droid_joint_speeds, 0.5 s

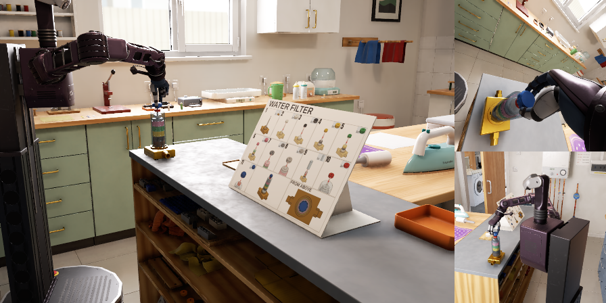R joints 112 53 -112 108 122 -50 -36, 453 -109 212, -1 0 -100, 18 98 0, 30, tips 11 19 104, 20 62 105, 4 61 105, -9 35 48, -18 35 43. Torso joints 724. Base. Camera 446 -1765 419, 16 96 -24, 99 -17 -1

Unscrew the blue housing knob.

[-0.23, -0.23, 0.25, -0.44, 0.32, -0.67, -1.05, 0.80, -0.002, -0.030, 0.008, 0.001, 0.014, 0.003, -0.001, 0.012, 0.003, 0.000, 0.000, 0.000, -0.001, 0.003, -0.002, 0.001, 0.000, 0.000, 0.000]
